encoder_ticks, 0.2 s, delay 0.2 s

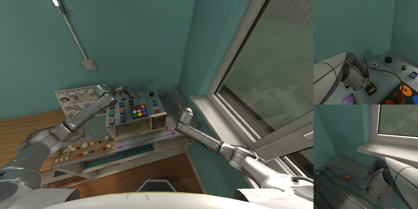R joints 23 29 -51 93 -9 -75 137, 657 -199 938, 47 33 -82, 45 -89 -10, 10, tips 15 32 135, 16 70 136, 7 47 80, -11 44 71. L joints 31 44 -38 98 40 -48 55, 710 213 1055, 6 -45 -89, -100 0 -7, 0, tips 17 -44 133, 18 -59 135, 7 -47 71, -11 -45 62. Torso joints 941. Base. Head 0 49. Camera 132 0 1637, 66 0 -75, 0 -100 0
2305,2382,1463,3109,1950,1193,3605,10,15,32,135,16,70,136,7,47,80,-11,44,71,2399,2550,1610,3165,2507,1504,2670,0,17,-44,133,18,-59,135,7,-47,71,-11,-45,62,941,0,0,2048,2049,2602

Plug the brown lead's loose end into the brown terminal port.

2309,2380,1463,3102,1954,1195,3604,10,15,32,135,16,69,136,7,47,80,-11,44,70,2395,2539,1603,3141,2505,1515,2659,0,19,-57,128,21,-45,129,7,-48,68,-11,-47,60,940,0,0,2048,2047,2602
